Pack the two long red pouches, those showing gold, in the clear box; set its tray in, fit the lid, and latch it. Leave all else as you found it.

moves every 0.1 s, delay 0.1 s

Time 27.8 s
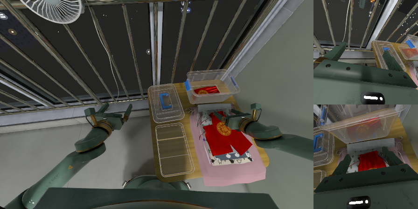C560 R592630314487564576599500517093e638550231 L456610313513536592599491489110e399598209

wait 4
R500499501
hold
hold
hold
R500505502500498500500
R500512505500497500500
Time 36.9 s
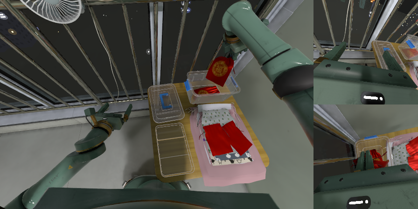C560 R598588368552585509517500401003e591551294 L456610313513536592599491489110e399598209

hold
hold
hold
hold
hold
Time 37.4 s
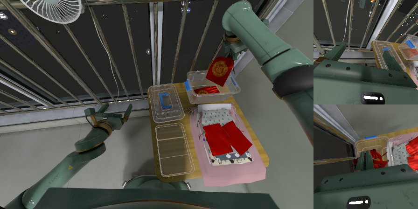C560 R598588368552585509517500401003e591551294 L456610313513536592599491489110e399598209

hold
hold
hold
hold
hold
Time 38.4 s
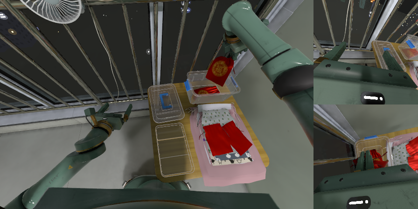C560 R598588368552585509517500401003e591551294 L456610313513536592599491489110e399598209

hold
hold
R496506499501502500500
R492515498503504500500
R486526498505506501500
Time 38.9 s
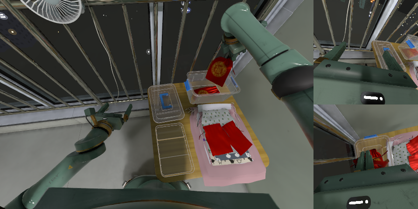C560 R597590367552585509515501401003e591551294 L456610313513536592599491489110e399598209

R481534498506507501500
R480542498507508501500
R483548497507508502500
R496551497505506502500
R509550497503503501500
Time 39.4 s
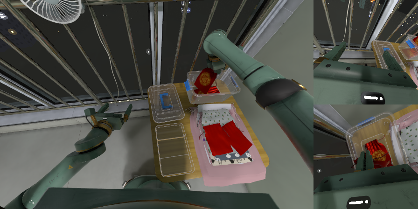C560 R588612366552585511501512401003e587561293 L456610313513536592599491489110e399598209

R518545498
R521538498
R521533498
R520528498501498500500
R516521498
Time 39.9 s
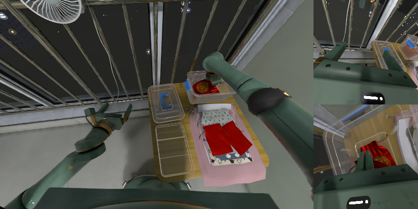C560 R598634365552585511499514401003e585568290 L456610313513536592599491489110e399598209

R512514499500499500540
R506506500500500500540
R502500500500500500540
R501497500500500500515
R501497500
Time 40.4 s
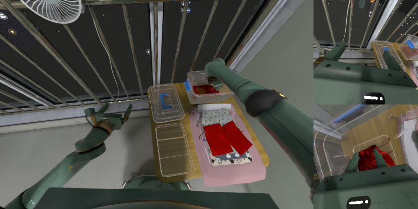C560 R602639365551585512500514401050e583569290 L456610313513536592599491489110e399598209

hold
hold
hold
R500499499
hold
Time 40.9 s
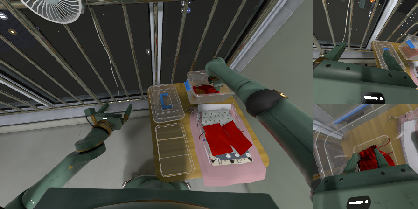C560 R602639365551585512500514401050e584569290 L456610313513536592599491489110e399598209

hold
hold
R499491499499499499500
R498481498498497499500e514494498
R498469496497495499500e521490497
R498459495495494499500
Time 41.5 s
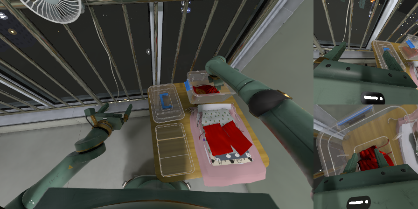C560 R602635365552585512503513401050e587568289 L456610313513536592599491489110e399598209

R497452494494493499500
R495449494494492498500
R490456495496489497500
R485467496498486495500
R481481497500484493500
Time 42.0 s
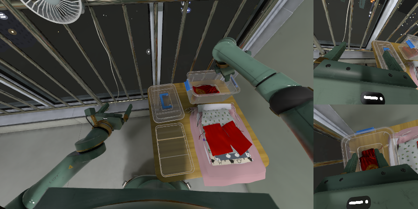C560 R599612362553584514518504402050e597562288 L456611313513536592599491489110e399598209

R479490498502483493500
R478496499504483493500
R478497499505483493500
R478497499505482493500
R478498499504483494500
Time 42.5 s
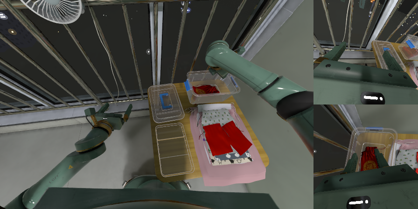C560 R588606361556575535548505412050e601564284 L456611313513536592599491489110e399598209

R478499498504483494500
R477499497504483494500
R477499495504482494500
R477500493504482495500
R477502491504482496500
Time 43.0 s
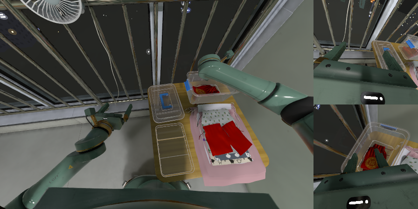C560 R576605360548566558574504433050e604566281 L456611313513536592599491489110e399598209

R476503489504482496500e510498493
R477504487503482496500
R477505486503481497500
R476508482502481498500
R477509480502482498500
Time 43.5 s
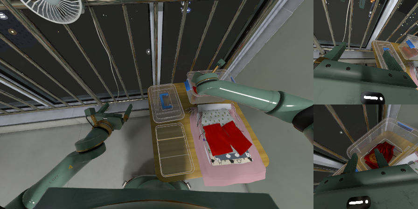C560 R563607354530558576593502462050e610565277 L456611313513536592599491489110e399598209

R477510478502481498500
R478510477501481499500
R478512474500481500500
R478513472500480500500
R479513472500480500500
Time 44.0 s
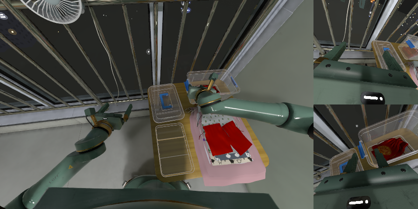C560 R551613341503556583600500496050e615566271 L456611313513536592599491489110e399598209

R479513471500481500500
R479513472500481500500
R480513471500481500500e508496493
R481512472500481500500
R483512473500481501497
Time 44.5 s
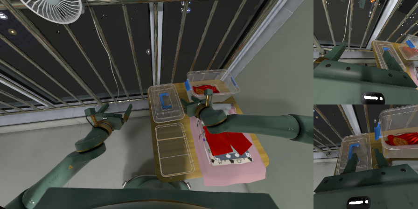C560 R540620326474556579595499532050e620565266 L456611313513536592599491489110e399598209

R484512474500481501500
R485511475500480500500
R487510476500480500500
R489510477499481500500
R491510478499481500500
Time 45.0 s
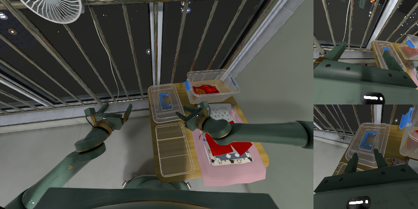C560 R531626312448555565578499563047e623563262 L456610313513536592599491489110e399598209

R492509480500481500495
R493508480500481500500
R495507481500481500493
R497507483500480501500
R498507483500480501497
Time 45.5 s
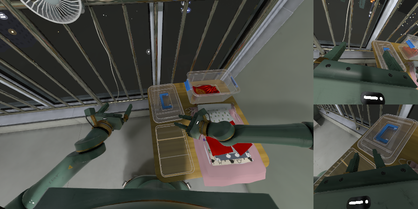C560 R527631300429556543551499586040e625560261 L456610313513536592599491489110e399598209

R498506483500481500500
R499506483500481500497
R499506484500481500500
R499506484500481500497
R500506483499481500500
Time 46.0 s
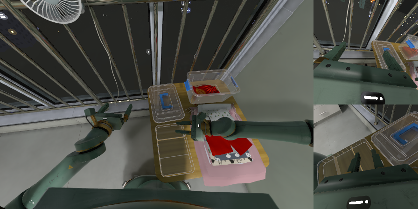C560 R526635291418555515517499598034e625560262 L456610313513536592599491489110e399598209

R500506484499481500500
R500505487500485500500
R500503490500489500500
R500501494500494500500
hold
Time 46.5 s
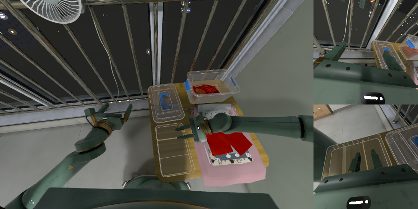C560 R527638284417555490488500599031e622561265 L456610313513536592599491489110e399598209

hold
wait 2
R497507497500499500500
R495514494
R495519494
R496520496
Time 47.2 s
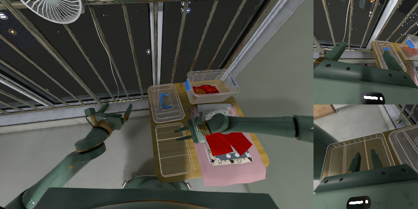C560 R525641282417554488485500599031e621563266 L456611313513536592599491489110e399598209

R498517498
R499514499
R500508500
hold
hold
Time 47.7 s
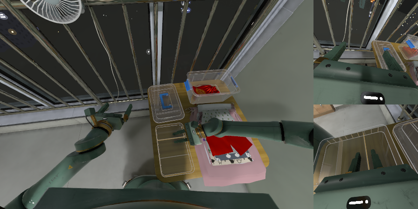C560 R524649281417554488485500599031e618569265 L456610313513536592599491489110e399598209

R500500499500500500469
hold
R500499500
hold
hold
hold
